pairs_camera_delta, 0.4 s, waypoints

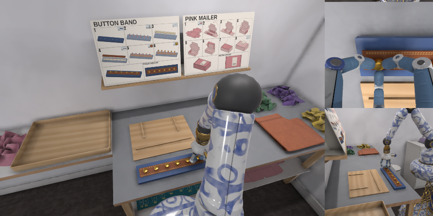R 183 263 808, 0 75 66, -96 -18 21, 15, tips 0 -16 132, 13 7 132, -13 8 132. Base. Head -15 41. Camera 769, 0 -75 -66

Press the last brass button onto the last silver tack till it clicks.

position x=+0 y=+9 z=+8 grip=-15 thumb thumb_x=+0 thumb_y=+3 thumb_z=-2 index index_x=-3 index_y=-3 index_z=-2 middle middle_x=+3 middle_y=-2 middle_z=-3 | base forward=+0 left=+0 turn_left=+0.0
